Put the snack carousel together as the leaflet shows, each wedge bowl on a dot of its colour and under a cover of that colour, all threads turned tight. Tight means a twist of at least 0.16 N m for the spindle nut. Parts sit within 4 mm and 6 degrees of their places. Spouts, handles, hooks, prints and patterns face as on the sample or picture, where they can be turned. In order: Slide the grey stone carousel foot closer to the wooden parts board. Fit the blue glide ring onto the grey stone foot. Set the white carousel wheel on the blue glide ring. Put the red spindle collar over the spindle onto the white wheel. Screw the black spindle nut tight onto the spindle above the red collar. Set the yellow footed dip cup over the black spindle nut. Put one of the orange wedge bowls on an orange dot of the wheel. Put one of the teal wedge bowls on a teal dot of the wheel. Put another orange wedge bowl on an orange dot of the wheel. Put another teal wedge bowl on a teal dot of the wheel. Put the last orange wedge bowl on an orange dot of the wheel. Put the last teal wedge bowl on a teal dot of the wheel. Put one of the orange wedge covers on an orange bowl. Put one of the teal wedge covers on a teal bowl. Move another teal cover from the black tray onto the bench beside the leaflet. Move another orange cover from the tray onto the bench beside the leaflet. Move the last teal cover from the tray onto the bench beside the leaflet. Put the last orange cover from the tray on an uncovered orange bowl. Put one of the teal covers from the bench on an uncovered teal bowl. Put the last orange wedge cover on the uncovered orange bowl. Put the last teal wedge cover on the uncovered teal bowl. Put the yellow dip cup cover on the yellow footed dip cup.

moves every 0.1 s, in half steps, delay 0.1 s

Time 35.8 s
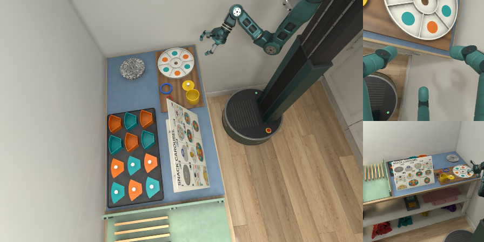C568 R520738467446583515514491599087t500448652i545526652m455526652e606716445

E575506
hold
hold
hold
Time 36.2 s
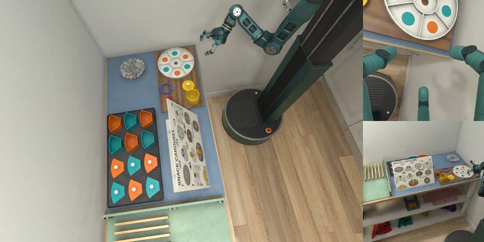C568 R520738467446583515514491599087t500448652i545526652m455526652e606716445

hold
hold
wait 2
B504500499
B514500499
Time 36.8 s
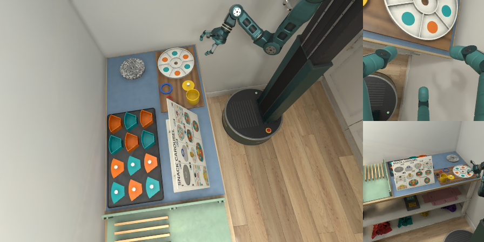C568 R520738467446583515514491599087t500448652i545526652m455526652e606716445

B528500500
B541500500
B552500500
B560500500
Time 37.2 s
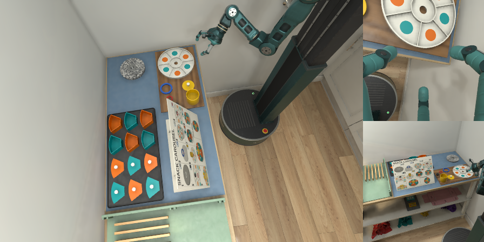C568 R512738466446583515514491599087t500448652i545526652m455526652e596716444

B564500500
B564500500
B560500500
B554500500
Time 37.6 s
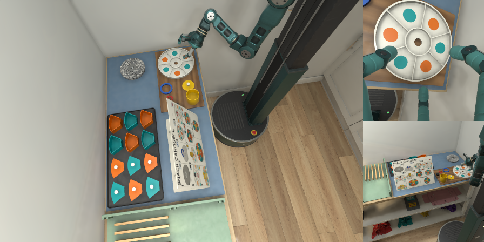C568 R484738462446583515514490599087t500448652i545526652m455526652e570716440

B545500500
B533500500
B518500500
hold
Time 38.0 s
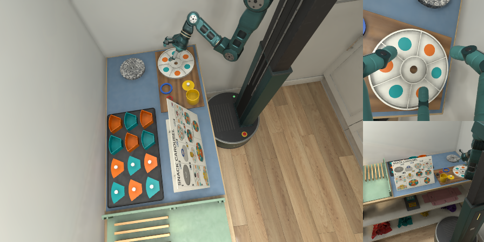C568 R465739459447583515514490599087t500448652i545526652m455526652e551716437

hold
hold
hold
hold
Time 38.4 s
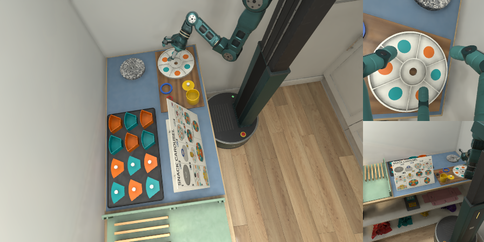C568 R465738459446583515514491599087t500448652i545526652m455526652e550716437

hold
hold
hold
hold
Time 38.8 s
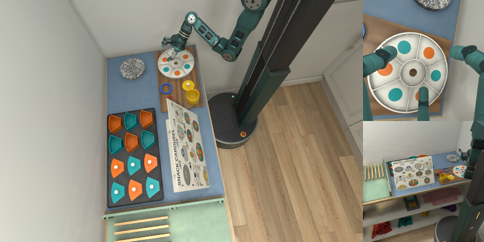C568 R464738459446583515514490599087t500448652i545526652m455526652e550716437

hold
R486498499494506499500t500502500i498499500m502499500
R469496500488512498500t500508500i493496500m507496500
R453492501483520494500t500512500i490494500m510494500
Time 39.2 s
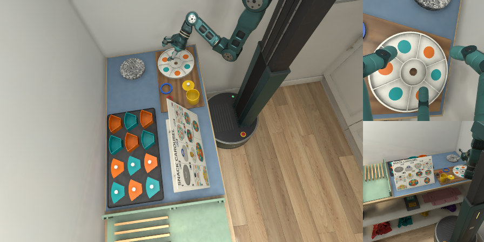C568 R464738459447583515515492599086t500449652i544526652m455526652e549716437

R445488499479526494500t500512500i490494500m510494500
R439486500479530494500t500512500i490494500m510494500
R439488500479532494500t500512500i490494500m510494500
R439488500479532492500t500510500i490494500m510494500
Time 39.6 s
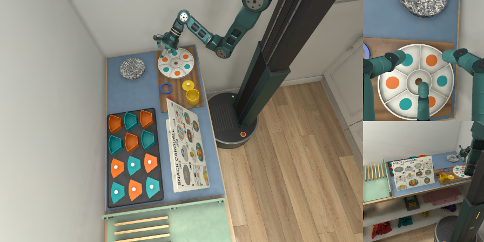C568 R453736459453587512532504595059t500463652i533519653m467519653e539713441

R439486500479532492500t500508498i490494497m510494497
R439486500481532494500t500501500i499499500m501499500
R439488500483534492500t500502499i497498499m503498499
R439488498483534492500t500511496i486492494m514492494
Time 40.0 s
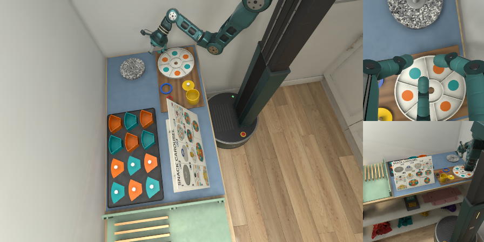C568 R440734458461592509554515583036t500474651i522513651m477513651e528709444

R439486498483534492500t500500501i500500501m500500501
R439488500485534493500t500502500i497498499m503498499
R439488500486534491500t500494502i507504503m493504503
R439488500487534491500t500497501
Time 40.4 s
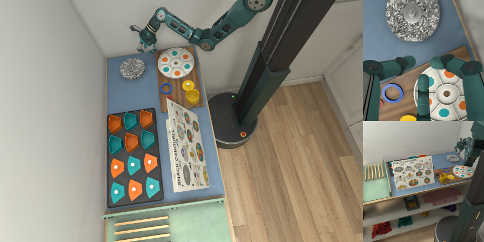C568 R427731458469595507574520565027t500477651i518511651m482511651e517703445

R441486500487536491500
R441488500489536492500i502501501m498501501
R439486500489536492500
R441488500492536490500
